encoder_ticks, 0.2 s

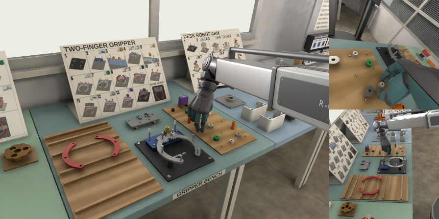R joints 17 78 282 23 -107 -140, 687 -130 17, -1 0 -100, -56 83 0, 23, tips 15 29 122, 24 67 123, 6 67 123, -9 31 79, -18 32 70. Torso joints 637. Base. Camera 83 401 510, 75 -45 -48, -49 -87 5
2238,2930,282,2314,835,459,23,15,29,122,24,67,123,6,67,123,-9,31,79,-18,32,70,637,0,0,2048

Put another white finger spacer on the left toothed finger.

2239,2930,282,2314,834,459,16,15,33,122,24,63,123,6,62,123,-8,31,78,-18,33,70,637,0,0,2048
